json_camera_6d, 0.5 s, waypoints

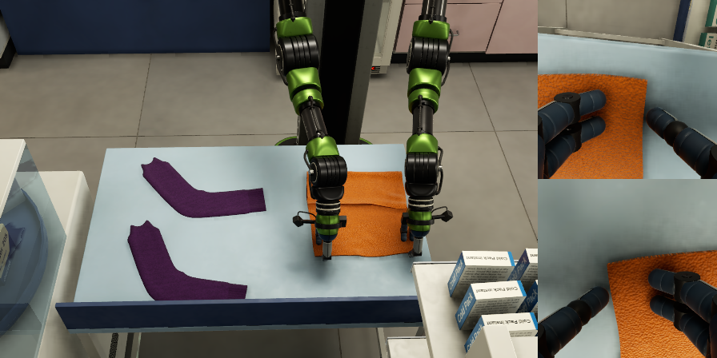R 144 181 1544, 0 65 76, -3 -76 65, 31, tips 0 -23 145, 12 25 146, -12 25 147. L 370 173 1553, 0 65 76, 3 76 -65, 31, tips 0 24 146, 12 -25 146, -12 -24 146. Base. Camera 1433, 0 -65 -76
{"right": {"position": [0.144, 0.181, 1.544], "rotation": [-1.000, 0.020, -0.016, -0.025, -0.759, 0.651], "gripper": 0.031, "thumb": [0.000, -0.023, 0.145], "index": [0.012, 0.025, 0.146], "middle": [-0.012, 0.025, 0.147]}, "left": {"position": [0.370, 0.173, 1.553], "rotation": [1.000, -0.024, 0.021, 0.032, 0.757, -0.653], "gripper": 0.031, "thumb": [0.000, 0.024, 0.146], "index": [0.012, -0.025, 0.146], "middle": [-0.012, -0.024, 0.146]}, "base": [0.000, 0.000, 0.000]}

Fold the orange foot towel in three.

{"right": {"position": [0.144, 0.185, 1.548], "rotation": [-1.000, 0.020, -0.016, -0.025, -0.758, 0.652], "gripper": 0.015, "thumb": [0.000, -0.014, 0.145], "index": [0.012, 0.019, 0.146], "middle": [-0.012, 0.017, 0.146]}, "left": {"position": [0.371, 0.176, 1.556], "rotation": [0.999, -0.024, 0.021, 0.032, 0.756, -0.653], "gripper": 0.016, "thumb": [0.000, 0.014, 0.146], "index": [0.012, -0.019, 0.146], "middle": [-0.012, -0.018, 0.146]}, "base": [0.000, 0.000, 0.000]}
